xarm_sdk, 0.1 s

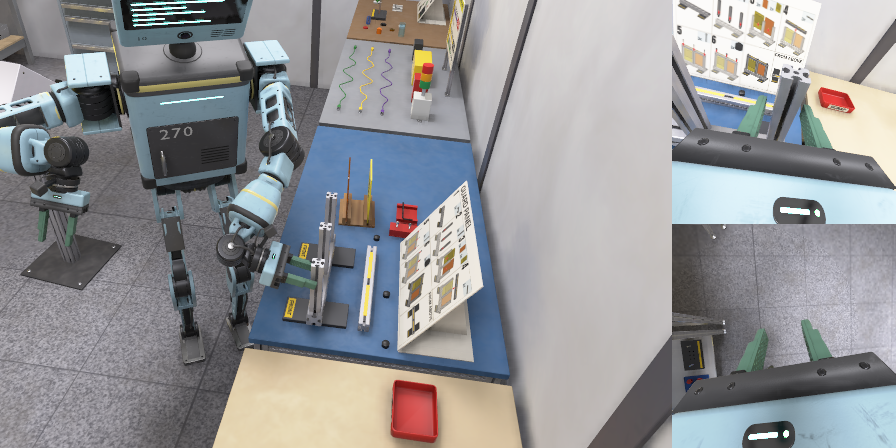R 407 -386 229, 33 -34 -88, -36 -91 21, 48. L 664 166 164, 47 85 -26, 88 -48 1, 48. Base. Camera 1479 -177 1043, -70 34 -63, 39 92 6
right.set_servo_cartesian([407.0, -386.1, 229.0, 166.6, -25.0, -16.1])
right.set_gripper_position(368)
left.set_servo_cartesian([663.9, 166.4, 163.8, 178.3, -75.1, 62.8])
left.set_gripper_position(368)
base.move(0.0, 0.0, 0.0)

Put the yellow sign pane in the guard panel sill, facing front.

right.set_servo_cartesian([407.0, -386.2, 228.9, 166.7, -25.1, -16.2])
left.set_servo_cartesian([652.0, 147.4, 181.9, 180.0, -74.9, 61.1])
base.move(0.1, 0.1, 0.0)
